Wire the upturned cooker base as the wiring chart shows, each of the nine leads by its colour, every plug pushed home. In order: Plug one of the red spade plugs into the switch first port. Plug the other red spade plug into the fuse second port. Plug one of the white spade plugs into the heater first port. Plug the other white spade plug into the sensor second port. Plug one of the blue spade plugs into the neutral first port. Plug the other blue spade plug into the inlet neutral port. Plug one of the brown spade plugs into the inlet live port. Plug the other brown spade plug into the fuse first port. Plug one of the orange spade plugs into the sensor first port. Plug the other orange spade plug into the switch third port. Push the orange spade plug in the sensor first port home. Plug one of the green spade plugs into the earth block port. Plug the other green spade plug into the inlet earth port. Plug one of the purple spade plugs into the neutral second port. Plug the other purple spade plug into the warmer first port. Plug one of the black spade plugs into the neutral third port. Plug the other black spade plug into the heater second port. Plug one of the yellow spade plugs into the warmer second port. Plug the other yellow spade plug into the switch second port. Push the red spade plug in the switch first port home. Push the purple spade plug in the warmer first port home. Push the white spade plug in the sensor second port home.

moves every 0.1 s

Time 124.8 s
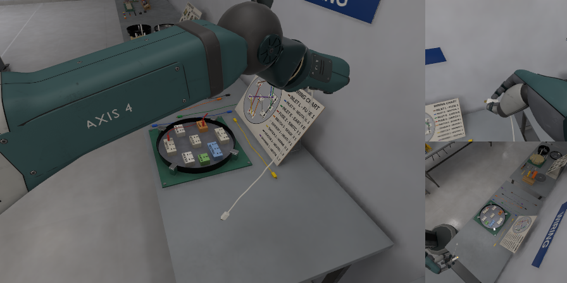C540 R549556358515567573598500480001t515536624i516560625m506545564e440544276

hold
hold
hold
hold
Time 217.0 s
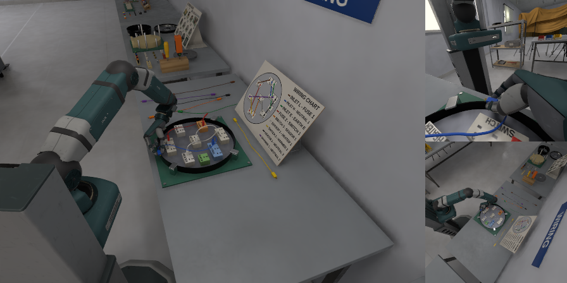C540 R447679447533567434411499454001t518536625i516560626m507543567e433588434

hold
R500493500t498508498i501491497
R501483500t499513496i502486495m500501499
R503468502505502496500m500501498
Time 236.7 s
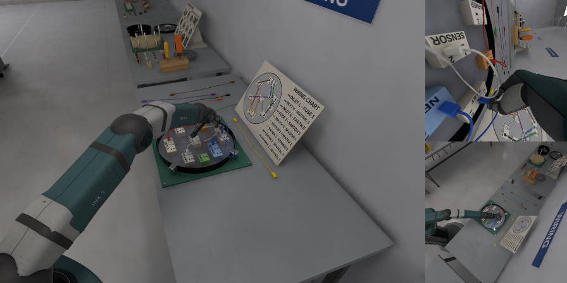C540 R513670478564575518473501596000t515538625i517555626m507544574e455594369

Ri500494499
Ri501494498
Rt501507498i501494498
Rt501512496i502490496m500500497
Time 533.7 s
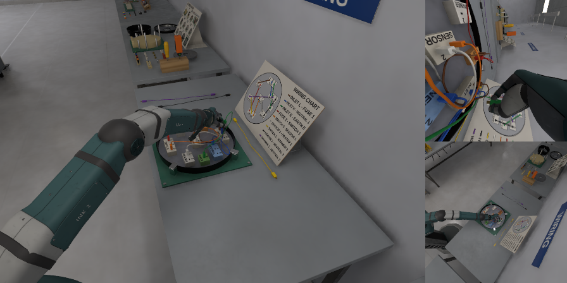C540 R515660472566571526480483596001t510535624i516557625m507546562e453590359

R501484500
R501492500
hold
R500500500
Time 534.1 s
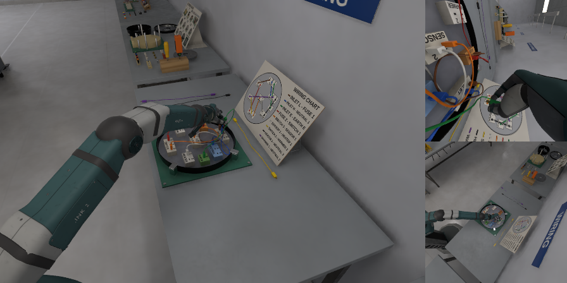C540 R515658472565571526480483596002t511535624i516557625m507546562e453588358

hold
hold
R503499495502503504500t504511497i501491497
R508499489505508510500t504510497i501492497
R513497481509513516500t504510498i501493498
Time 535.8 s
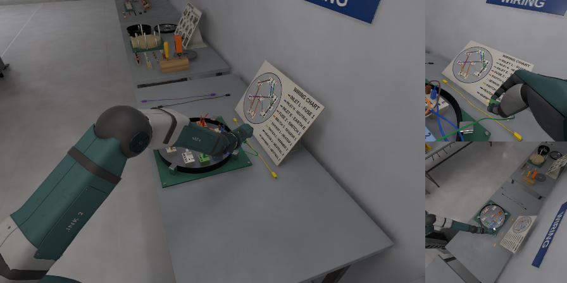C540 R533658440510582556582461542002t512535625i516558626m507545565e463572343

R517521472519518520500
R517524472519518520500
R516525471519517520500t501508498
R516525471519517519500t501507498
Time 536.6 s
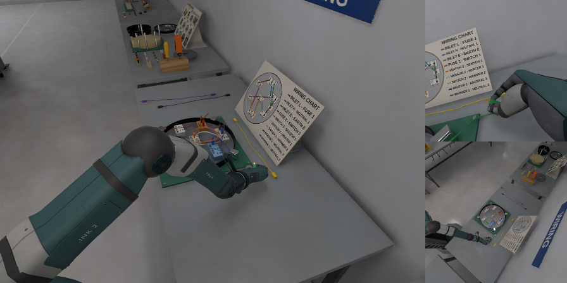C540 R544677421508551585600499492002t511534624i516558626m507545566e473583340

R502526497
R501524499
R500519499
R500514499
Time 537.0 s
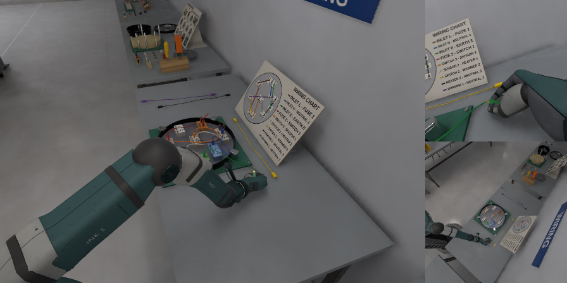C540 R545687421508550586600500491002t511534624i516558626m507545566e475591342

R500509500
hold
Rt499508498i502492497
Rt498509498i502490497m500500499
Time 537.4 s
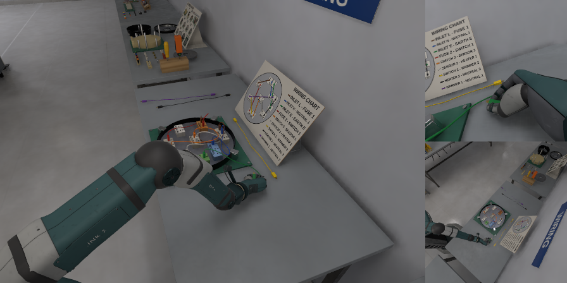C540 R545688421508550586600500491001t514535625i516558626m507545566e476592342

Rt497510497i502489496m500500498
Rt497511497i501488496m500500497
Rt498509497i501492497m500500499
R501502500t499503499i500499500m500500501
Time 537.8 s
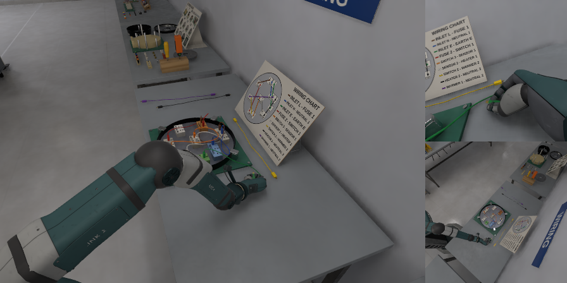C540 R544688421508550586600500491000t514536625i516554625m507545564e476592343

R501500500t500498500i500504501
Rt500495500i500506501
R500499499t500493500i500507500
Rt500489500i499510500m500500502
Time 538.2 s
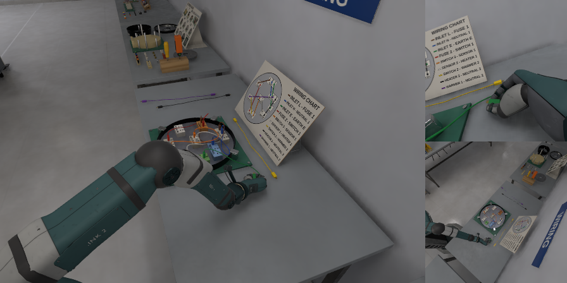C540 R545688421508550586600500491005t515532624i517560626m507545565e476592342

R500498499i499507500m500501504
R500498497t501496500m500499506
R500497494501501500500t500501500
R499495489503502500500t500502500m499500502
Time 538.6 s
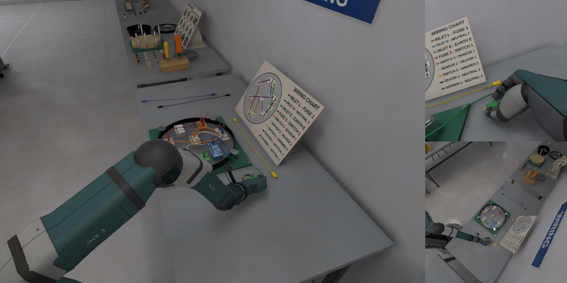C540 R545688419509550586600500490015t515525624i516567626m507544571e476591342

R498493486503502500500m499500502
R498494487503502500500m500500502
R499495491m500499503
R499498495501501500500m500500502
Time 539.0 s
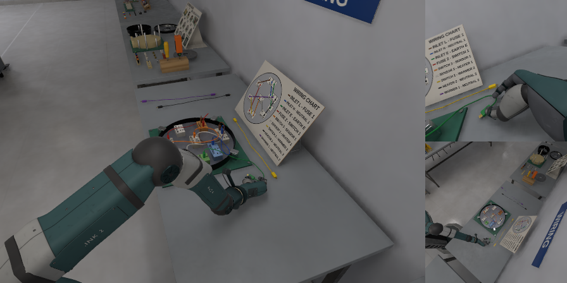C540 R544685414511546588599500487014t515527624i516567626m506544573e476588340

hold
hold
hold
hold
R500490500
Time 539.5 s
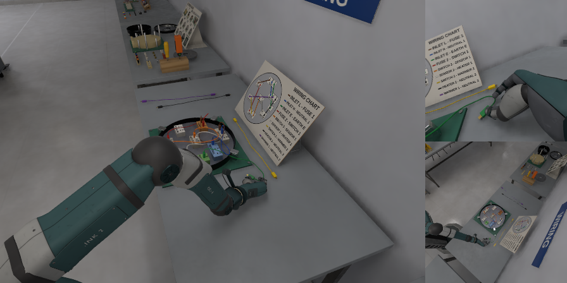C540 R544685414512546588599500487014t515527624i516567626m506544574e476588340

R502479498498500499500
R508470490490498496500
R514468479480495492500
R519470467470492489500
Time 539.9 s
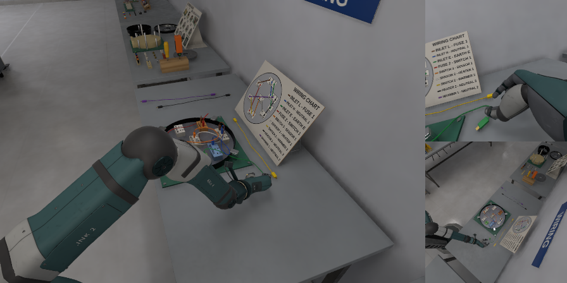C540 R547675410512557581599493490014t515527624i516567626m506544574e474577335

R522473458464489488500
R522475453462486489500
R521476449462484490500
R519476446462482492500
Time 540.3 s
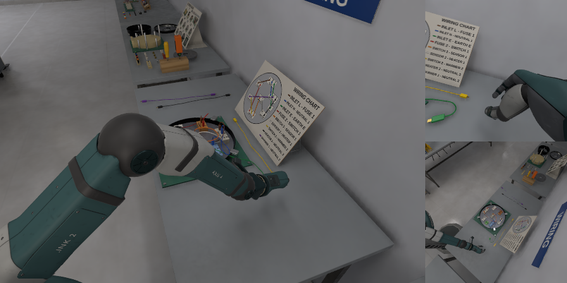C540 R556666390512589545596478517014t515527624i516567626m506544574e472563324

R517477443463481494500
R515477442464479496500
R513479443467478497500
R510482452473481499500
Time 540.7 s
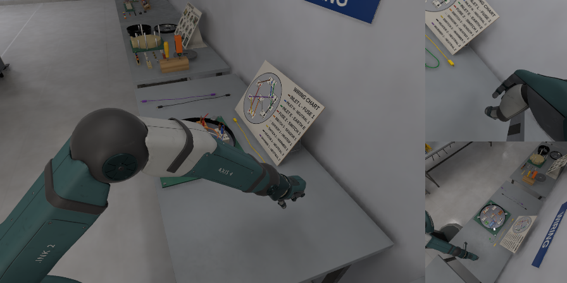C540 R561657365513599500585489552014t515527624i516567626m506544574e470555314

R506488463480485500500
R504494479489492501500
R502498492496497500500
hold
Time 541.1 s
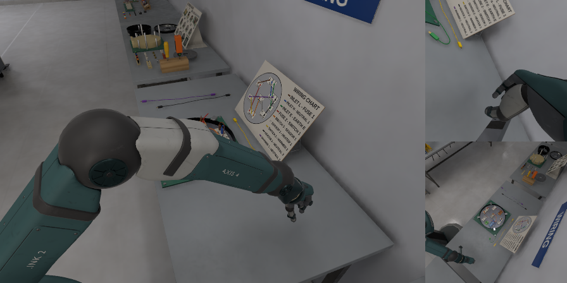C540 R563654354513598484576500565014t515527624i516567626m506544574e469553310

hold
hold
R499503511500499501500
R497506525501498501500
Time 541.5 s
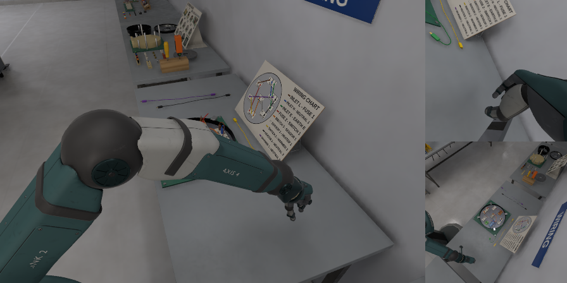C540 R563654357513598484576500565014t515527624i516567626m506544574e470553311

R494510542502496501500
R490513553502495502500
R487514560502494502500
R485514561503494502500
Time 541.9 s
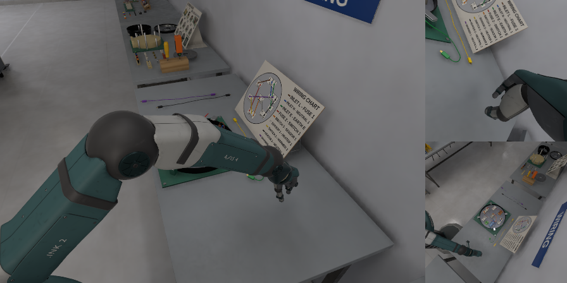C540 R559660379511599488571501571014t515527624i516567626m506544574e472560320

R481514560503495502500
R479514559503495502500
R477514559502494502500
R475514558502494502500
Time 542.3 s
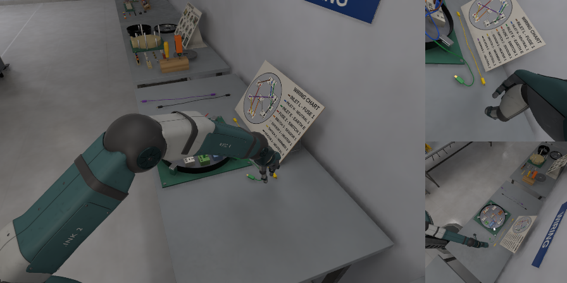C540 R551665402509599491565501576014t515527624i516567626m506544574e471569331

R474515555502495502500
R475517549502496502500
R482522534502497501500
R489527519
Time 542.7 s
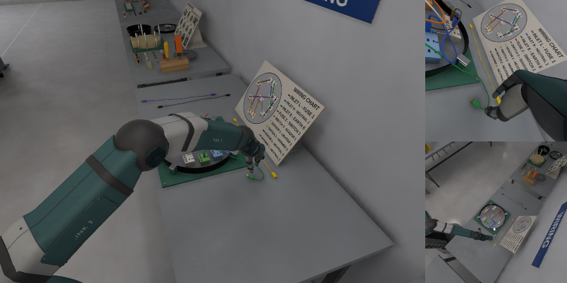C540 R542674419507600494561501579014t515527624i516567626m506544574e470578341

R495526508
R498520503
R500511501
R500504500
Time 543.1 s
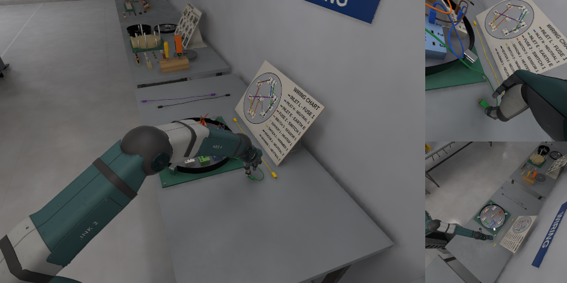C540 R542681421507600494560500580014t515527624i516567626m506544574e471584343

hold
R500500500500500500500
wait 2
R501505500t501503499i500496499
R502511500t501507498i501492498m500500498
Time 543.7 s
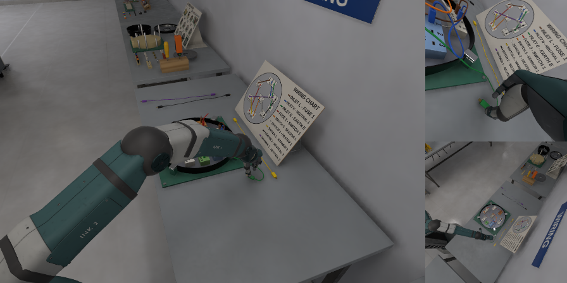C540 R542681421507600495561500580013t515527624i516566626m506544574e471584343

R502516501t501503499i500497499m500499500
R502517501t500505499i500496499m500500499
R501514500t500507498i500494498m500500497
R501511500t501508498i501492498m500500497
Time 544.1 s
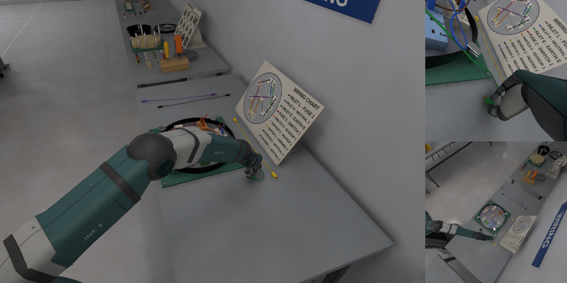C540 R543688421507600494561501580003t516534623i516560624m506543572e472589344

Rm500500497
Rm500500497
R500504500500500500500t500505499m500500497
Rt500504500i500498500m500500497
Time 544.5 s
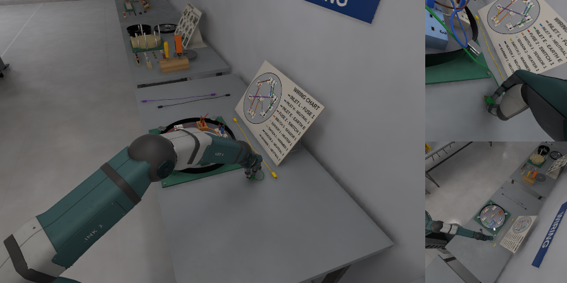C540 R543688421507600495561500580002t516534623i516558624m506544568e472590345

Rt500502500i499500500m500500497
Rm500500497
Rt500505499i500496499m500501498
Rt501506498i501494498m500501498
Rt500507498i501493498m500501498
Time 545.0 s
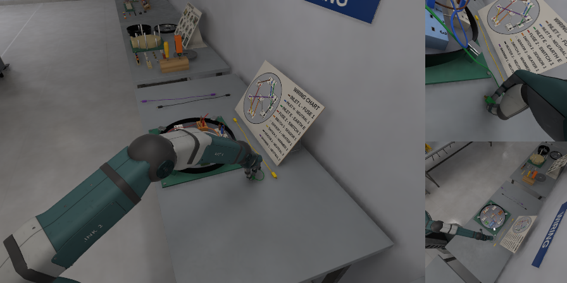C540 R543688421507600495561500580002t516535623i516558624m506545564e472590345

hold
hold
R500503499503506503500t501505499i501496499
R501501498506513507500t500504500i500497500
R502502497511521511500t501502500i500498500
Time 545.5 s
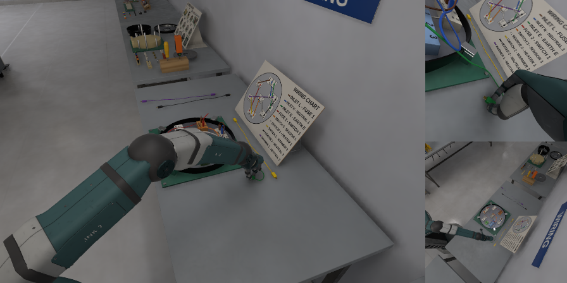C540 R543688421501600500570500572002t515535623i516559624m506545563e473589344

R502503497515526513500i500499500
R501503496518529513500t501501500m500500501
R501503496520529512500t501502500i500498500m500500502
R501504495523529511500
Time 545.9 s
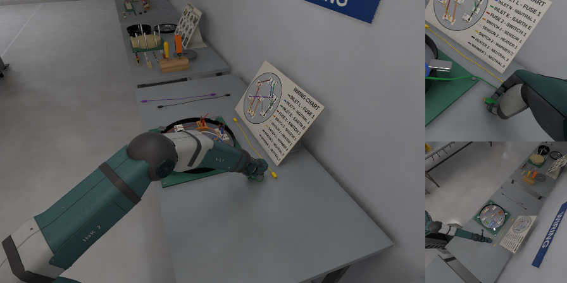C540 R543688421489595529592499539002t515535623i516560625m507545564e473587342

R500505495526527509500m500499502
R501506495528525507500i501496499m500499502
R501507495530523505500
R502508495532520503500m500500502
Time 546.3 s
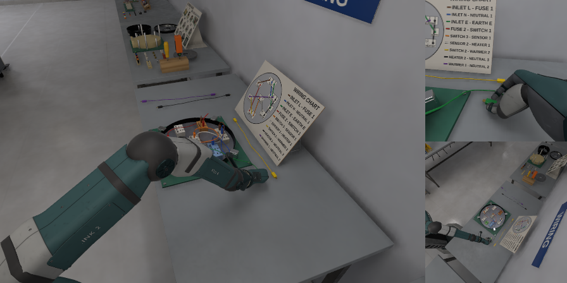C540 R544688420498575566600499504002t517535624i516560625m507544566e474585341

R502508495533516501500
R501508496528512500500i500497499
R500506497521507499500
R500504498512504499500
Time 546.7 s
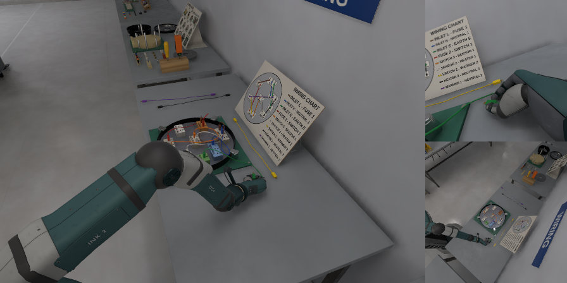C540 R544689420509547588599500490002t517534624i516559625m507544567e476593342

R500503499
hold
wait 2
R500501500t498507498i501495498
R500499500t498512497i501490497m500500499
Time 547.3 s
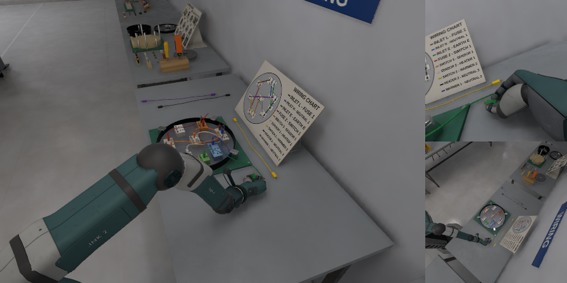C540 R545689420510545589599500489002t517534624i516558625m507544567e476594343

R500492500t499514496i502488496m500501498
R499482502t499511497i502490497m500500497
R498470512498498500500t500508497i501492497m500500497
R496461525496496500500i501491497m500501497
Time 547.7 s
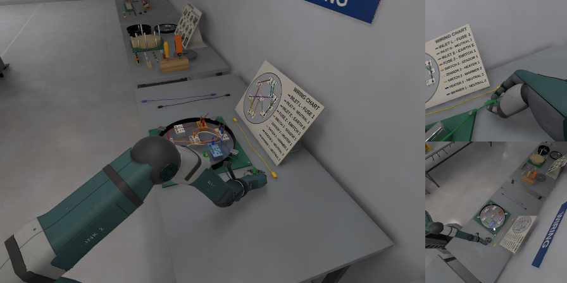C540 R544681423508547588600500491001t515535624i516558625m507544564e475589342

R493456538494494500500
R490455546493492500500t501509497
R487457551492491500500
R485463553492491500500t502511497i502490497
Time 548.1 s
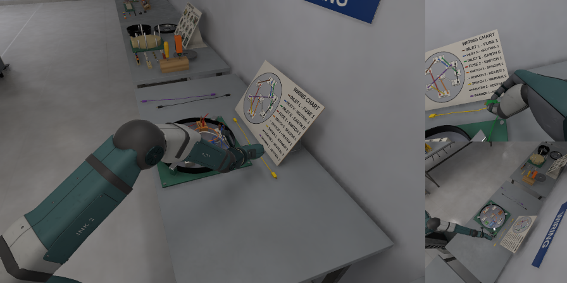C540 R540663441499556583600500502002t515535624i516558625m507545563e468581344

R482477557491490500500t502512496i502488496
R479492559491489499500
R478509555492490499500t501513496i501487495
R480522546494492499500
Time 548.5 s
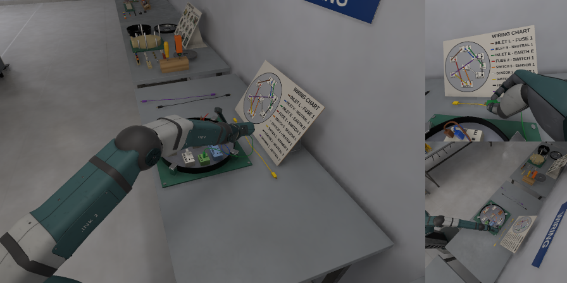C540 R531662464487565575599500516001t515535624i516558625m507545563e464590352

R486533529496495500500
R493538513
R498532503500499500500
R500522501
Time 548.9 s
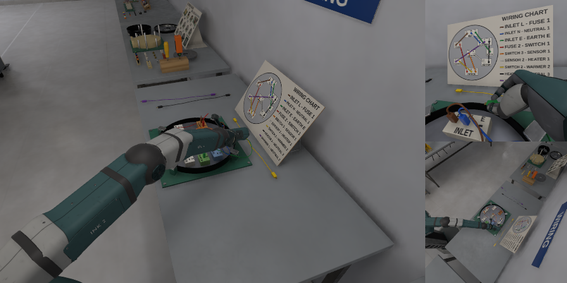C540 R528675470485567572598501520001t515535624i516558625m507545563e463606356

R500511500
hold
hold
hold
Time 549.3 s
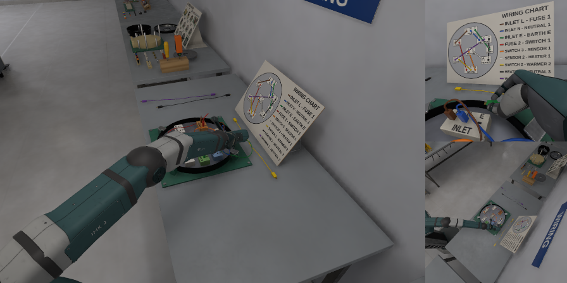C540 R528677469485567572598501520001t515535624i516558625m507545563e463609356

hold
hold
R501501501500501502500t502510497i502490497
R502503501499502504500t501508498i501493498
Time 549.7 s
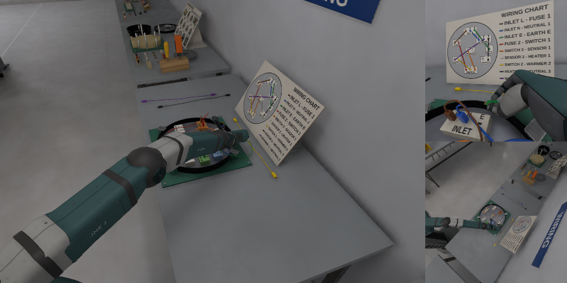C540 R528677470484567573598502519002t515535624i516558625m507545563e463609356

R502505500499502504500t501506498i501494498
R501505500t501505499i501495499
R500505501t501504499m500499501
R500506500t500504499i500496499m500499502
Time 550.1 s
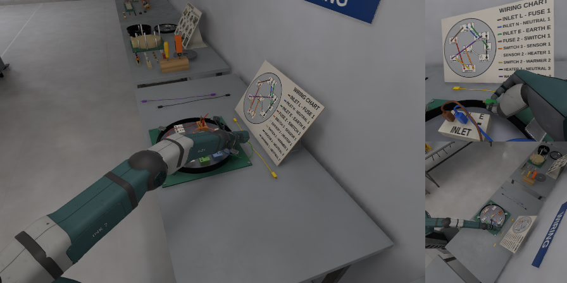C540 R529679470484567572598505518002t516535624i516559625m507545563e463612356

R500505500m500499503
Ri500496499m500500503
Rm500500503
Rt500503499i501497499
hold
